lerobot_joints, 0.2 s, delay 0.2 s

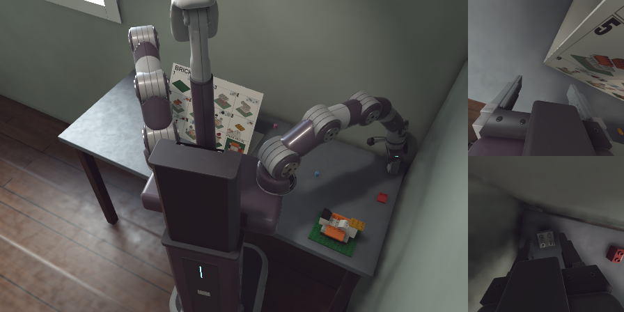R joints 48 62 18 56 -13 34 43, 411 -622 33, 3 -22 -98, -99 -15 1, 53. L joints 27 29 25 100 0 25 -27, 393 358 100, 0 0 -100, 0 -100 0, 94. Torso joints 670. Base. Camera -732 -236 1252, 64 15 -75, 23 -97 0
{"right_j1.pos": 48.2, "right_j2.pos": 61.6, "right_j3.pos": 18.0, "right_j4.pos": 56.3, "right_j5.pos": -12.7, "right_j6.pos": 34.1, "right_j7.pos": 42.9, "right_grip.pos": 56, "left_j1.pos": 27.2, "left_j2.pos": 29.3, "left_j3.pos": 25.5, "left_j4.pos": 100.4, "left_j5.pos": 0.1, "left_j6.pos": 24.9, "left_j7.pos": -27.3, "left_grip.pos": 100, "t1.pos": 669.5, "forward.pos": 0.0, "left.pos": 0.0, "turn_left.pos": 0.0}

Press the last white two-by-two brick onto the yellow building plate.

{"right_j1.pos": 48.3, "right_j2.pos": 63.0, "right_j3.pos": 18.3, "right_j4.pos": 55.6, "right_j5.pos": -13.0, "right_j6.pos": 33.0, "right_j7.pos": 43.3, "right_grip.pos": 56, "left_j1.pos": 27.2, "left_j2.pos": 29.3, "left_j3.pos": 25.5, "left_j4.pos": 100.4, "left_j5.pos": 0.1, "left_j6.pos": 24.9, "left_j7.pos": -27.3, "left_grip.pos": 100, "t1.pos": 669.6, "forward.pos": 0.2, "left.pos": 0.0, "turn_left.pos": 0.0}
